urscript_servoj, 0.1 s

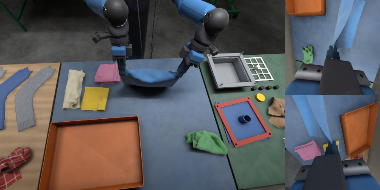R joints -31 -6 119 -10 -93 -61, 426 -52 225, 38 3 -92, 92 -1 38, 2. L joints 10 -10 122 19 -95 -98, 429 200 224, 33 -28 -90, -94 0 -35, 2. Torso joints 840. Base. Camera 738 10 704, -39 5 -92, 0 100 6
servoj([-0.5401, -0.1074, 2.0831, -0.1704, -1.6177, -1.0670]) # right
rq_move(250) # right
servoj([0.1673, -0.1811, 2.1359, 0.3347, -1.6498, -1.7148]) # left
rq_move(250) # left
set_torso([0.840])
set_base([0.000, 0.000, 0.0000])

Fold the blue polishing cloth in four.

servoj([-0.5023, -0.0652, 2.0066, -0.1467, -1.5946, -1.1039]) # right
rq_move(254) # right
servoj([0.1586, -0.1304, 2.0541, 0.3304, -1.6358, -1.7116]) # left
rq_move(254) # left
